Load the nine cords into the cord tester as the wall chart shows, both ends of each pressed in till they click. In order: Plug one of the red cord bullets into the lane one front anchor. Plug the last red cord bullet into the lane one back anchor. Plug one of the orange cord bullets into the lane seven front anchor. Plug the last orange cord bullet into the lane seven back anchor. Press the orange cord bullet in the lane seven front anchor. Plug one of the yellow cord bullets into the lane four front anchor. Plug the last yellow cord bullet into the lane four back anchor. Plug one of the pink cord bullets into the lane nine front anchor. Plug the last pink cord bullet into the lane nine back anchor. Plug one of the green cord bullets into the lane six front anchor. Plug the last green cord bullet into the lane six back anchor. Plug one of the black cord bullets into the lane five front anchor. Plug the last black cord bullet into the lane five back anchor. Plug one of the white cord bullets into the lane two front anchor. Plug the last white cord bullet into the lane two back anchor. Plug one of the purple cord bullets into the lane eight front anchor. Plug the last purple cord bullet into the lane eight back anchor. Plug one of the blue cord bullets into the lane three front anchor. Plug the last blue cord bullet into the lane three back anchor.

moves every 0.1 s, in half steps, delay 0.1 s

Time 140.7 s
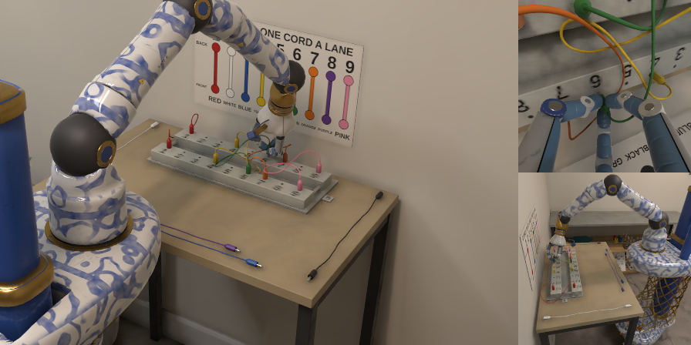C530 R516721673488591539468459585007t500488644i510504644m489505644e470615610

hold
R500506500
R500512500
R500518500
R500522500
R500524500
R500522500
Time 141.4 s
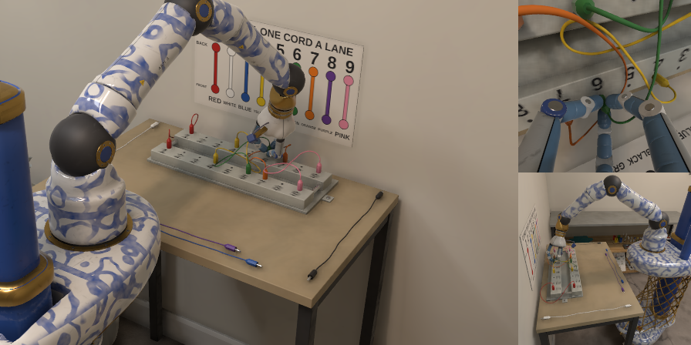C530 R516723673488591540468459585007t500489643i509505644m489506644e471616611

hold
hold
R500506500t500512494i481489487m520489487
R500502500500500500500t500504499i491495495m510495495
R500502500t500491502i506504501m496503501
R500502500t500488503i510507503m491506503
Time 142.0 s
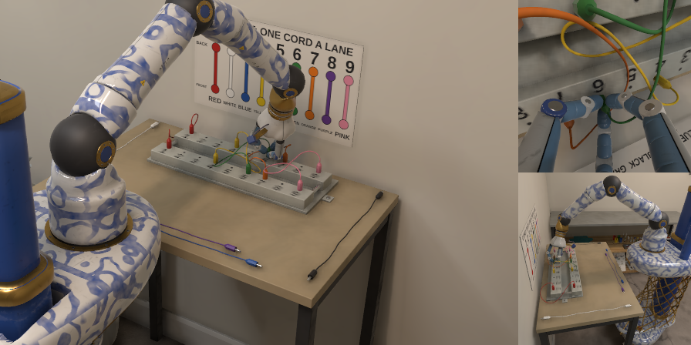C530 R516723673488591540468458585007t500489644i510505644m489506644e471616610

Rt500487503i511508503m490507503
Rm492505502
Rt500490503i503502500m497502500
R500500498t500490503
R500486498t500489504
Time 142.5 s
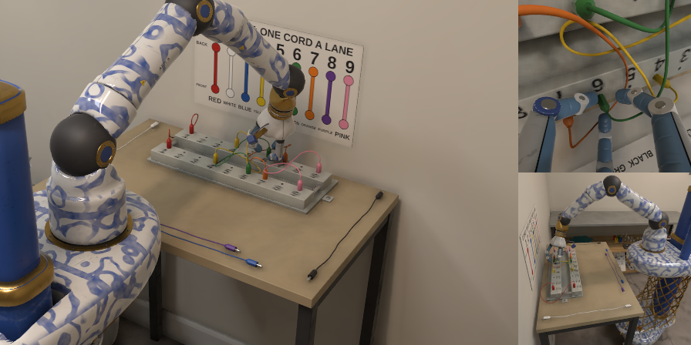C530 R516723673488591540468458585029t500481645i521512647m479512647e471616610

R502468498500502500500t500496503i498498500m503498500
R506450496496516500500t500504500i496498500m504497500
R514440494494534498500t500509499i496498500
R528450487490552498500t500504498i499499499m502499499
R539466481486564500500t500503499i499499499m502499499e455490518
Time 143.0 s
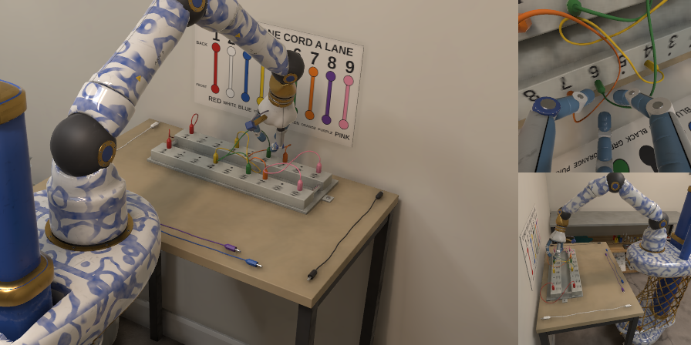C530 R517714672494592539479461589025t500478647i518510646m482510647e466610609

R545482478486570502500e459508529
R543494480486572502500t500502500i499500500
R543500480486574504500
R541502483486574504500
R537504483486574506500
